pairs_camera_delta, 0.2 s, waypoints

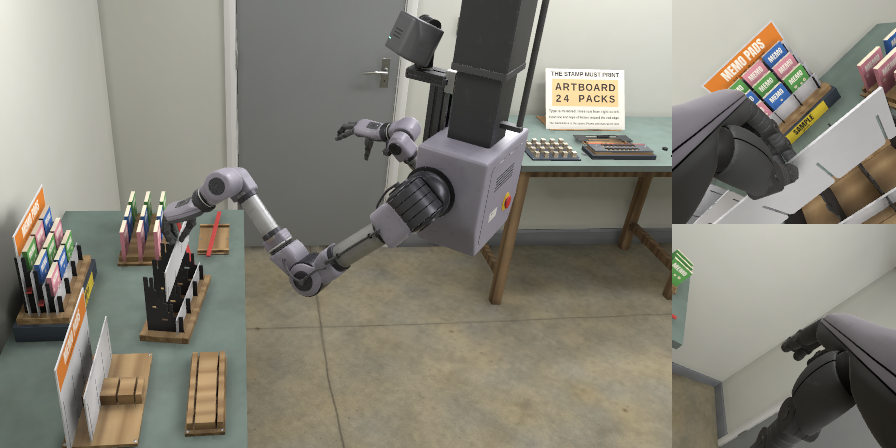R 57 -260 2255, -40 44 81, -79 -60 -6, 96, tips 15 -12 123, 26 105 124, 5 106 125, -16 106 122, -40 102 103. L -415 34 1767, -19 84 51, 98 22 0, 0, tips 15 -39 124, 21 -54 125, 5 -53 125, -11 -52 122, -29 -50 110. Base. Camera 1189, 6 -87 -50

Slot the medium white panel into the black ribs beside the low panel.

R: position x=+0 y=+0 z=+0 rotation rx=-0.1 ry=-0.1 rz=+0.0 thumb thumb_x=+0 thumb_y=+0 thumb_z=+0 index index_x=+0 index_y=+0 index_z=+0 ring ring_x=+0 ring_y=+0 ring_z=+0 | L: position x=+3 y=+9 z=+45 rotation rx=-1.4 ry=+0.7 rz=+1.1 thumb thumb_x=+1 thumb_y=-8 thumb_z=-3 index index_x=+0 index_y=+5 index_z=-2 middle middle_x=+0 middle_y=+2 middle_z=-1 ring ring_x=+0 ring_y=+1 ring_z=+0 little little_x=+0 little_y=-1 little_z=+0 | base forward=+0 left=+0 turn_left=+0.0
